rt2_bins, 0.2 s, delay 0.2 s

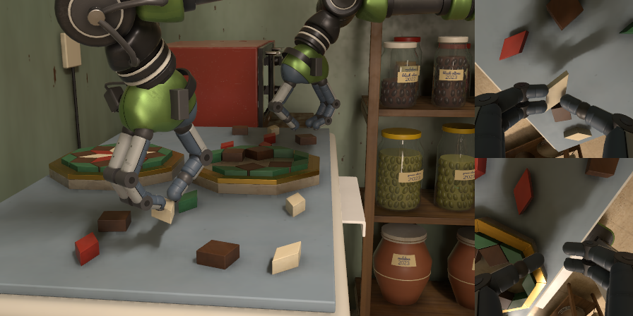R 405 -130 67, 0 0 -100, -82 -57 0, 23, tips 0 -21 129, 12 19 131, -12 19 131. L 547 324 67, 0 1 -100, -60 -80 -1, 14, tips 0 16 129, 12 -15 131, -12 -15 131. Base. Camera 373 928 273, 14 -96 -24, -99 -14 -2

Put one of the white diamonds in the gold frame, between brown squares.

0 128 108 128 128 128 120 209 128 128 128 128 128 128 128 128 128 118 92 128 129 128 119 255 128 128 128 128 128 128 128 128 128 128 128 128
